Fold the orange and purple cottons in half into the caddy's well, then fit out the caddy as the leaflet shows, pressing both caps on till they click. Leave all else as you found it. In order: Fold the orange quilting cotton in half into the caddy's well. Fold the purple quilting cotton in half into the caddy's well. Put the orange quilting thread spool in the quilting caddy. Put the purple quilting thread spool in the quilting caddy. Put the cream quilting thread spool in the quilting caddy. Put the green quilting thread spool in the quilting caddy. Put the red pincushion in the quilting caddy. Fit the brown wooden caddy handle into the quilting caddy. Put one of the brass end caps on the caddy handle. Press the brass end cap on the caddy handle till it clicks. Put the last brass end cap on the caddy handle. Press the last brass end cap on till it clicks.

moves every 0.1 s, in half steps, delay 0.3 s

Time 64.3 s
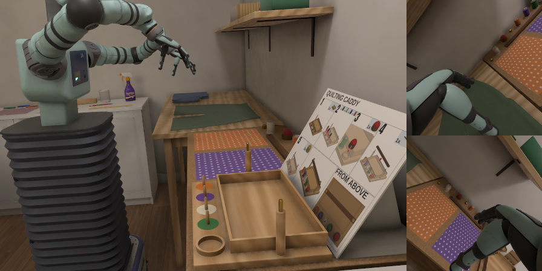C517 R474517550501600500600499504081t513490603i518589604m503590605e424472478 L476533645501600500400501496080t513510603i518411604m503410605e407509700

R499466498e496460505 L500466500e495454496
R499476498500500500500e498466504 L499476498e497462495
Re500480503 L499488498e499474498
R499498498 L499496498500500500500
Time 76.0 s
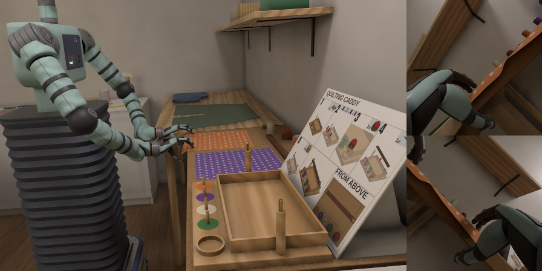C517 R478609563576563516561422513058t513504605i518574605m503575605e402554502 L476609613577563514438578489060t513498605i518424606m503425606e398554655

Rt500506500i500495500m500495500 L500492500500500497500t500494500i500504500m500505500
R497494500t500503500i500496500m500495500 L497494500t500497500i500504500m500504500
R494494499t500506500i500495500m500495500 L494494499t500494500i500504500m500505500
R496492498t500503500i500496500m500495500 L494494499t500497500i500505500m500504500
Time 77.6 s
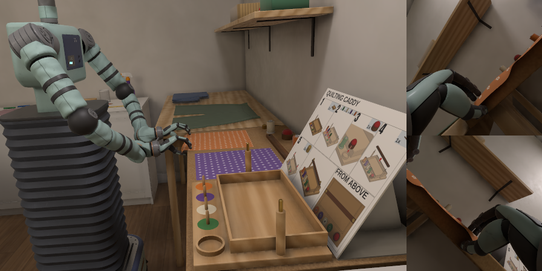C517 R478605563580558517556418512017t513523605i517553605m504553605e401554501 L475605613581557514444582490017t513477605i518447606m504448606e398554656

R494496499t500506500i500494500m500495500 L494496499t500493499i500507499m500506499
Rt500506499i500493499m500494499 Lt500493499i500509497m500506499
Rt500507500i500492499m500493499 Lt500494499i500509497m500507499
Rt500502500i500496499m500492499 Li500504499
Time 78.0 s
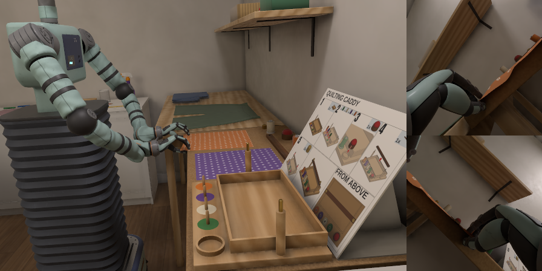C517 R477605562580558517556418512006t513530605i518548606m503548606e400554500 L475604612581557515444582490004t513470605i518452607m504453606e397554656

Rt500504498i500494498m500496498 Lt500496499i499504499m500503499
Rt500509497i499491497m501493497 Lt500491497i499508497m500505497
Rt501511497i499490497 Lt500490497i499509497m500506497
hold
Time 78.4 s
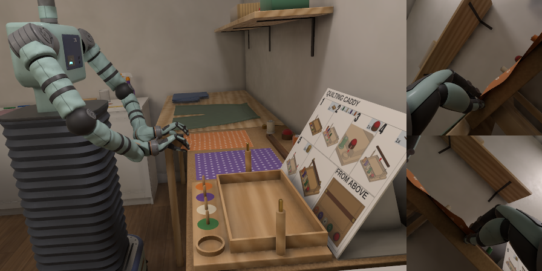C517 R477604562580557517556418512001t513533606i518546607m503546607e400554500 L475604612581557515444582490000t513468605i519455606m503455607e397554656

hold
hold
R503492500m500493497 L500492500500500503500m501506497
R504480499500500503500 L503480500
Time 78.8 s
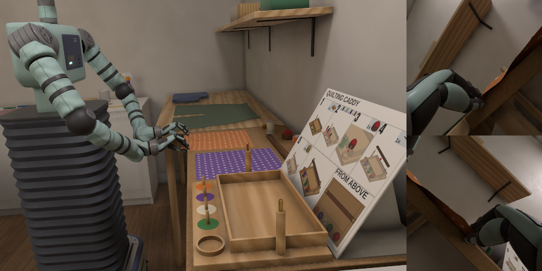C517 R477604562580557517556418512000t513534606i518545606m504546607e400554500 L475604612581557515444582490000t513467605i518455606m502455607e397554656

R507468500499500506500 L504468499499500506500
R508460501t500512496 L506462501t501490496
R506470501500500503500i499493497 L504472499500500503500
Rt500513496i499492497 Li499507497
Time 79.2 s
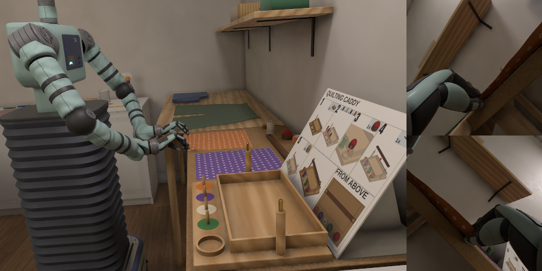C517 R477602562579559517557419513000t513533606i518543606m504542606e401553497 L475602612580558514443581490000t513467605i518457606m503456607e398553659

Rt500510497i499494498 Lt500492498i499505498
Rt500509497 L498496501
hold
hold
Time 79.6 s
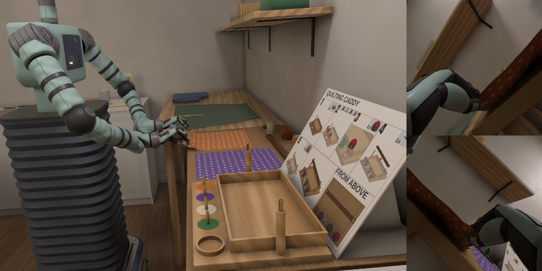C517 R478598562578561516559421513000t513534606i518543606m504541605e402552495 L476597612579560514441580489000t513467605i518457606m503456606e399552661

Rm500499499 Lm501505498
hold
R500482500500500503500 L500484500500500503500
R504456499497502509500e516480477 L503458500498502511500e517476532
R510430500495504518500e523468467 L508430501498506518500e527460549
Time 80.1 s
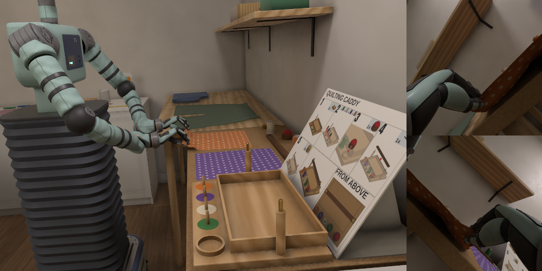C517 R478598562578561517559420513000t513533606i518543606m504541605e402552495 L476597612579560514441580489000t513467605i518457606m503456607e399552661

R513410501496504525500e528460463 L512410504497508524500e529448555
R514398502495504528500e534454469 L515398504495508528500t500491497i499506498e529442553
R511394502495504528500e538452478 L514394502496508529500t500492497e529440545
R511392502495504528500e541450486 L511392502496508529500e531440537
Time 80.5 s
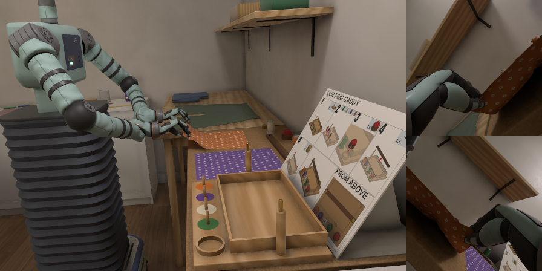C517 R480584562570571513569429513000t513533606i518543606m504541605e406546488 L478584613571570511431571490000t513467605i518457606m504456607e403544671

R508392501495502528500e543450495 L509392503497506527500e529440528
R504394502496502525500e542450500 L506392501497504524500t500492498e530444518
R501394502496502522500e541448503 L502394499498502521500e530448508
R500394500496500522500e541448506 L500394500498500521500e530452501
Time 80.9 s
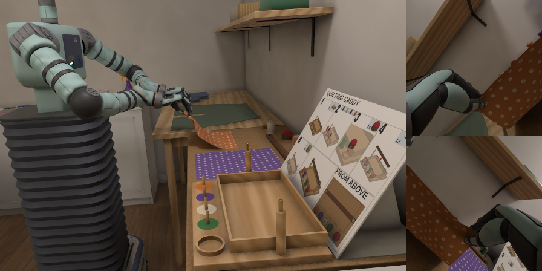C517 R483562562554584509583446514000t513534606i518543606m504541605e415535485 L480561613554584505416554493000t513467605i517457606m504456607e410531679

R500394500498500521500t501510497e540446511 L500394500498500521500e533450494
R498396501497500519500t500509498e540442516 L500396500499500520500e533446492
R498396501497500519500e540436519 L500396500499500520500e535440488
R498406501497500517500e534438518 L497406500498500518500
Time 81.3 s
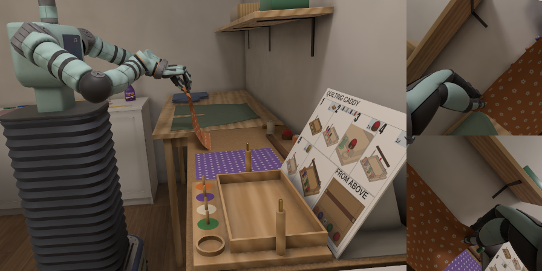C517 R483539562539592506591460514000t513534605i518543606m504541605e423523486 L481539613540592503409540493000t513467605i517457606m504456607e416520680

R497424500498500514500t501509497 L497424500498500514500
R497450500498500511500 L497450500499500508500
R497478500 L497478500
L497494500501500502500
